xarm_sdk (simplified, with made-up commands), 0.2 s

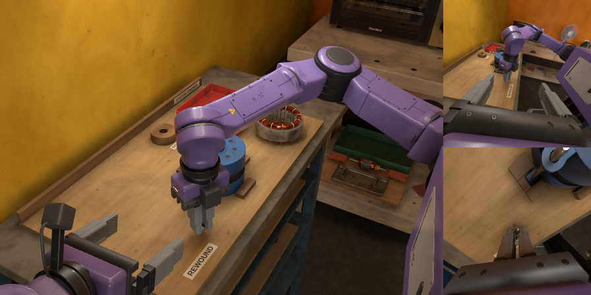R 499 -62 41, 0 -1 -100, -61 -80 1, 12. L 490 159 221, -11 -95 -28, -99 11 3, 94. Camera 243 531 682, 28 -76 -58, -93 -36 2
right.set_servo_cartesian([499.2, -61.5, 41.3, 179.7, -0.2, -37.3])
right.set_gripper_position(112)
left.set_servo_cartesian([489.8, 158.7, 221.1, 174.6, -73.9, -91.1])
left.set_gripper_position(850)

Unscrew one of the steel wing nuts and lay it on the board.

right.set_servo_cartesian([498.7, -60.8, 28.0, 179.9, -0.1, -37.6])
right.set_gripper_position(4)
left.set_servo_cartesian([489.7, 158.6, 221.1, 174.6, -73.9, -91.1])
